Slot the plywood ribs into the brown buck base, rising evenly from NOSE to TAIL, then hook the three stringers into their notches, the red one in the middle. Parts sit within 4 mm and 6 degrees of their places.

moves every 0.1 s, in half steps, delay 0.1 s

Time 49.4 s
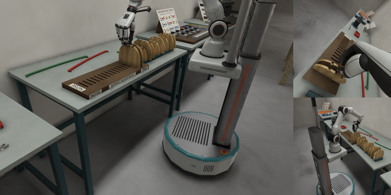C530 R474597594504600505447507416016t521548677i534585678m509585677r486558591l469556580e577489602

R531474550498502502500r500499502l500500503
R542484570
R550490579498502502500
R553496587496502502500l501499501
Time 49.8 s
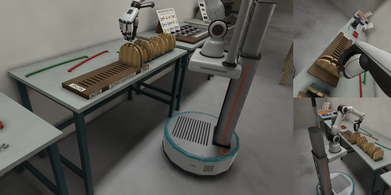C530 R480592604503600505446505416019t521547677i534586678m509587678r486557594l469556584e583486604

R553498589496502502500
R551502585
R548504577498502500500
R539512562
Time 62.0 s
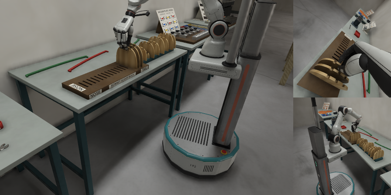C530 R471603587503600506446507416004t521554677i534580678m508579678r486561579l469560572e574490600

Rt500499500i499501500m500502500
Rt500498500i500502500m500502500
Ri500502500m500502500
Ri500502500
Rt500498500i500501500r500499502l500499502
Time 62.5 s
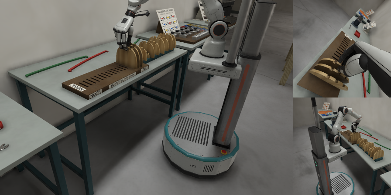C530 R471604587503600507446507416009t520552677i533583678m508582677r486561579l469560572e574490600

Ri500499500r500498506l501497504
Ri500499500r500499505l500499503
Rt501499500r500500504l500499502
R502496502r500499503l500500502
R502492500r500499502l501498503
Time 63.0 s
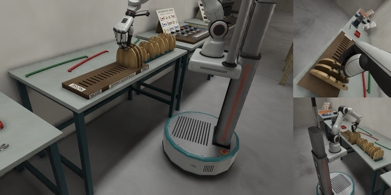C530 R471604587503600507446507416010t520550677i533582678m508582678r486560585l469558576e574490600

R502486500r500499502l501500502
R502478500t500497499i500503500m500503500r500499502l501500502
R504462504i500504500m500504500r500500503l501500502
R511454513t500497500r500499504l500500502
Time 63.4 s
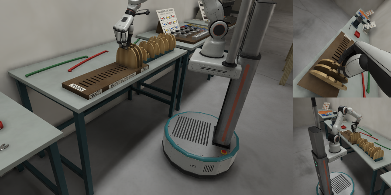C530 R471601587503600507446507416012t521550677i533583678m508583677r486558588l469557579e575490599

R522458531l500500502
R533468548r499500503l500500502
R544482566498500500500r499500503l500500502
R555492581r500500502l500500502
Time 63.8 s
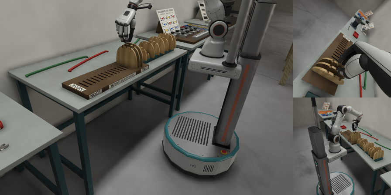C530 R476592595503600506446507416018t521547677i533586678m508586678r486558592l469557582e582486602

R559498587
R559498589498502500500l501499501
R561500591l501499501
R561500593l501499501
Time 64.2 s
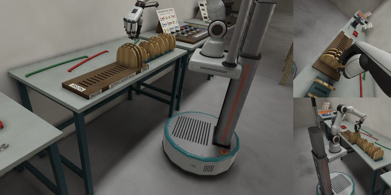C530 R486592612501600505445505416018t521547677i533586678m508586678r486557594l469556583e587484605

R559500589
R559500589500500498500
R561498593
R561500593500500498500
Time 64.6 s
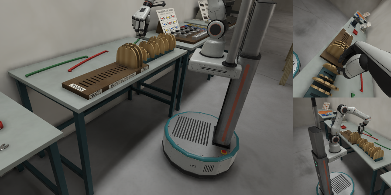C530 R499592632501600504445503417018t521547677i533586678m508586678r486557594l470555584e592483610

R559500591
R559500591500500498500
R561500591
R559500591500500498500
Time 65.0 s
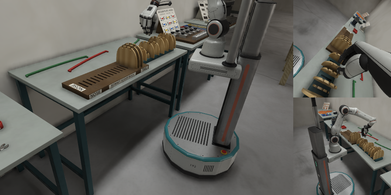C530 R512592653500600502445502417018t521547677i533586678m508586678r486557594l470555584e594484617

R559500591
R559500591
R561500591500502498500
R559500589
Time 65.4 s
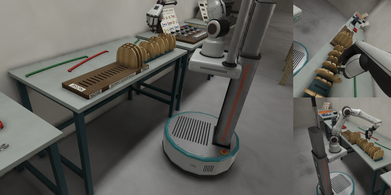C530 R525592673500600501445501417018t521547677i533586678m508586678r486557594l470555584e596487626

R559500591
R557502591
R555504585500500498500
R552508577
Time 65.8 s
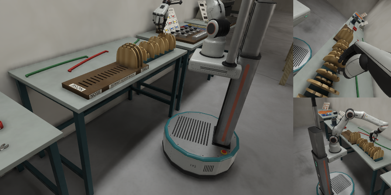C530 R538592693500600500444500417018t521547677i533586678m508586678r486557594l470555584e597493637

R542514564
R531520546502500500500
R517524525
R507522510
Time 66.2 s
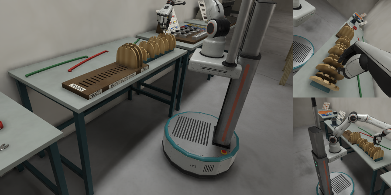C530 R547595708499600499444499417018t521547677i533586678m508586678r486557594l470555584e598500648

R500512502
hold
hold
hold
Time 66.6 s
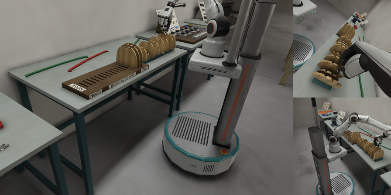C530 R548598710500600500444500417018t521547677i533586678m508586678r486557594l470555584e598501649

hold
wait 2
R500500494
hold
R500498496
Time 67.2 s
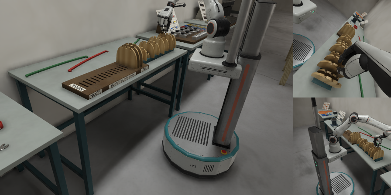C530 R547598709500600500444500417018t521547677i533586678m508586678r486557594l470555584e598501649

hold
hold
R504512496
R504526496t500503500i500498500m501498500
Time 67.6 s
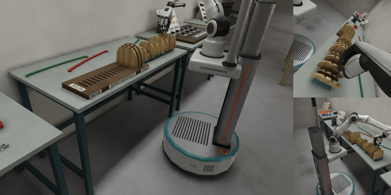C530 R547599709500600500444500417018t521547677i533586678m508586678r486557594l470555584e598501649

R504528496t500506500i500496500m501496500
R502520498i500496500
R502510498t500505500i500495500m500496500
Rt500505500i500495500m500495500
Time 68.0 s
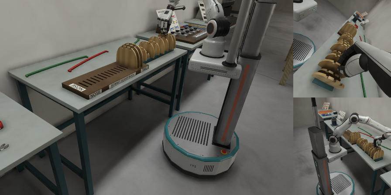C530 R548605709500600500444500417008t521552677i533582678m509582678r486557594l470555584e598502650

Rt500505500i500495500
Rt500500499i501500500m500495500
Rt501506498i500498499m499499499r500500499
Rt501512496i499495498m499497498r500500496l500501497
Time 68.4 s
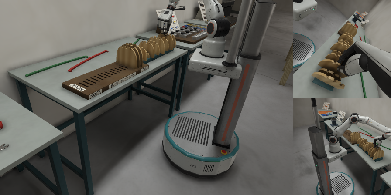C530 R548605709500600500444500417005t521553677i534580678m509579678r486557594l470555584e598502650

R500496498t502518494i498493497m499495497l501501496
R500484498t502516495r500500496
R502468498i498492497m500493497r500500496l501501496
R502452498r500500496
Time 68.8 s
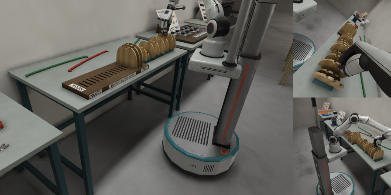C530 R548603709500600500444500417003t521555676i534580678m509579678r486557589l470556580e598502650

R502438498r500501496l500501497
R502424498r499501496l500501497
R500408496
R495404490r499501496l500501497
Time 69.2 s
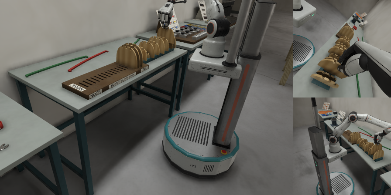C530 R548588709500600501444500417003t521555676i534579678m509579678r486558584l470558576e599499646

R491408480
R480418465r500501497l500501497
R469434448r500502498
R456454430
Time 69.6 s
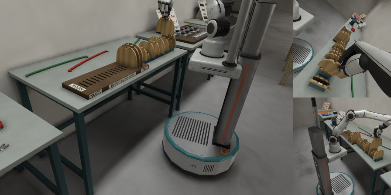C530 R543568702499600501444500417003t521555676i534579678m509579678r486559580l469559573e600492638

R449466419500500500500
R445474409
R443478407500500500500
R443484409500500500500
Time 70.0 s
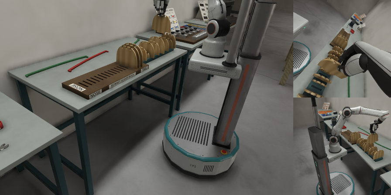C530 R533562685500600502444501417003t521555676i534579678m509579678r486560580l469559572e600487628

R443488409
R443490407
R445492411500500502500
R443494409
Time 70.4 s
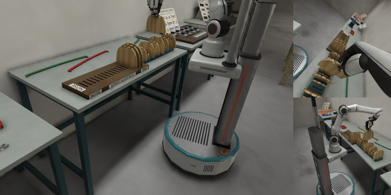C530 R520560665501600502444503417003t521555676i534579678m509579678r486560580l469559572e600483617

R443494409500500502500
R441492407
R443492409500500502500
R443492409
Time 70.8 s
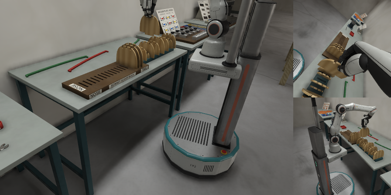C530 R506559643502600504444504417003t521555676i534579678m509579678r486560580l469559572e600480608

R443492407500500502500
R443492409
R443494409
R443492411500500502500
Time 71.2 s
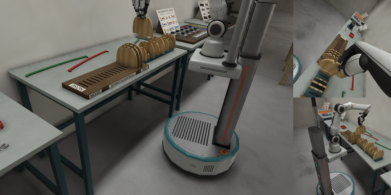C530 R495558625502600504444505417003t521555676i534579678m509579678r486560580l469559572e598480604

R443490411
R443488411
R443488411
R443486411500500502500
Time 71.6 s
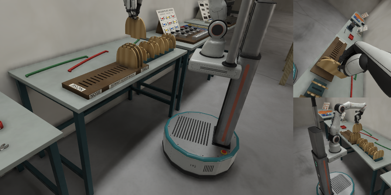C530 R482556605503600505444506417003t521555676i534579678m509579678r486560580l469559572e594481601

R447490417
R452504425
R458522434
R467546450
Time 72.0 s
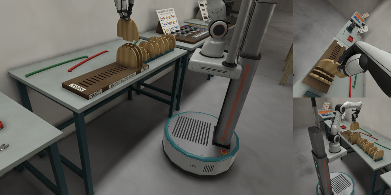C530 R469558585503600506444507417002t521555676i533579678m509579678r486560580l469559572e584485597

R476566461
R484584473500500502500
R489592481
R491590486
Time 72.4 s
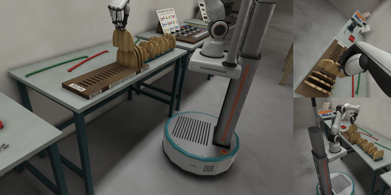C530 R465575577503600506444507417002t521555676i533579678m509579678r486560580l469559572e578488596

R493578488502500502500
R498556492508500500500
R498544492512500497500
R495538486518500493500
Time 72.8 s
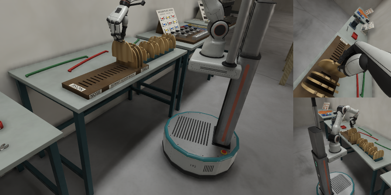C530 R463589575505599511444512418002t521555676i533579678m509579678r486560580l469559572e573490594

R493538480524500491500
R491534478524500493500
R493532478522500493500
R497524484518500495500
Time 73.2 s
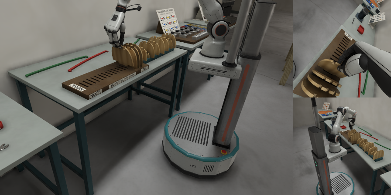C530 R461598571513595527446530421002t521555676i533579678m509579678r486560580l469559572e566495589

R497516490512500497500t501514496i499493498m499492496r500501499
R500506494506500500500
R502500498502500500500
hold
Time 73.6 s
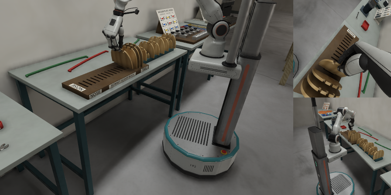C530 R461600570514593533446535423002t521555677i534579678m509579677r486561579l469559572e564497587

hold
R504498502
hold
R502498502
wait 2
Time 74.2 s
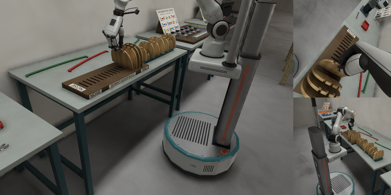C530 R461600570514593533446535423002t521555677i534579678m509579677r486561579l469559572e564497587

hold
R504496502
R504496504
R504496504
hold
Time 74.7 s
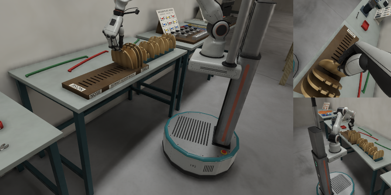C530 R461600570514593533446535423002t521555677i534579678m509579677r486561579l469559572e564497587

hold
hold
R502498500506500496500
R502498500512502493500
R502500498
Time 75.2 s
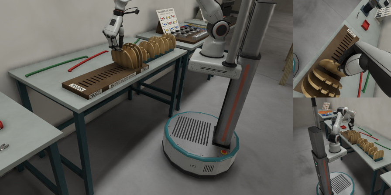C530 R461600570516593534447537424002t521555677i534579678m509579677r486561579l469559572e563498586

R502502498
R502504502
R502506502502500500500
R502504502
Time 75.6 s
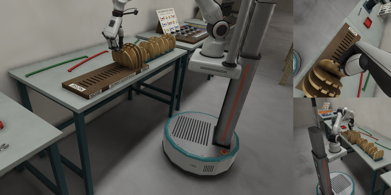C530 R461601570517591537447541426002t521555677i534579678m509579677r486561579l469559572e562499585

R504496502500500500500
R504496502
hold
hold
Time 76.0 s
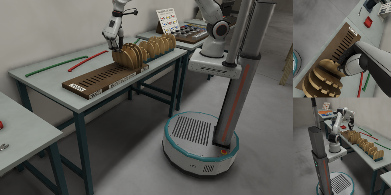C530 R461602570518591538447541426002t521555677i534579678m509579677r486561579l469559572e562499585

hold
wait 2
R504496502498500502500
R504494502496500504500
R506492506490500507500
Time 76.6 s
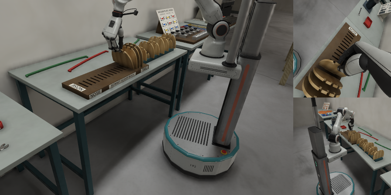C530 R461602570517591537446540426002t521555677i534579678m509579677r486561579l469559572e562498585

R508492508486500509500
R511494509488500509500
R513496509492500506500
R513496509492502504500
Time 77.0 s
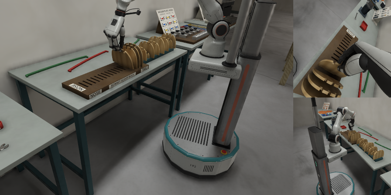C530 R462601571512595530444531423002t521555677i534579678m509579677r486561579l469559572e566495588

R511496509492502504500
R511496511492500504500
R513496511492500504500
R511496509492500504500
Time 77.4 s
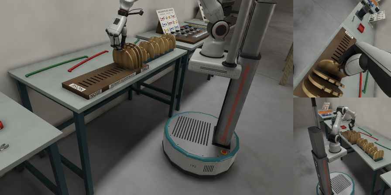C530 R464601573509597525443525422002t521555677i534579678m509579677r486561579l469559572e570492590

R511498511492500502500
R509498512492500502500
R509498512490500503500
R509500512492500500500
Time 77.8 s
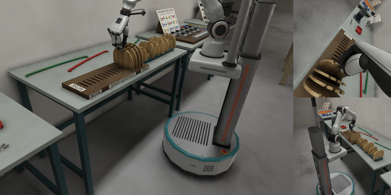C530 R465601575506598519442519420002t521555677i534579678m509579677r486561579l469559572e572491592

R507500514492500500500
R505502514492500500500
R505502514492500498500
R503502514492498498500t501514495m499493497
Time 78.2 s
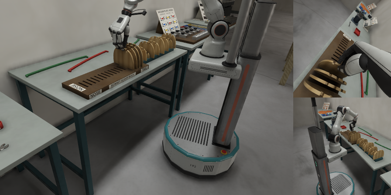C530 R466601577505599513442513419002t521555677i534579678m509579677r486561579l469559572e572491594

R503502514494500500500
R505502514494500500500
R505500512494500500500
R503502512496500500500
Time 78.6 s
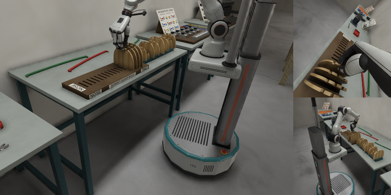C530 R466602580505600507443509418002t521555677i534579678m509579677r486561579l469559572e571491597

R505504512496500502500
R506502508
R504500504
hold
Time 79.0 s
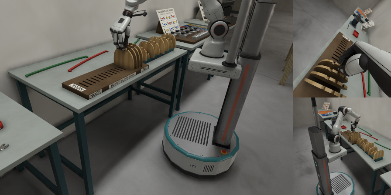C530 R467603581504600505443506418002t521555677i534579678m509579677r486561579l469559572e571491598

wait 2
Rt500508497i499496498m500496498
Rt500501500i500499500m500499500
Rt500499500i500501500m500501500
Rt500499500i500502500m500502500
Rt500499500i500503500m500503500
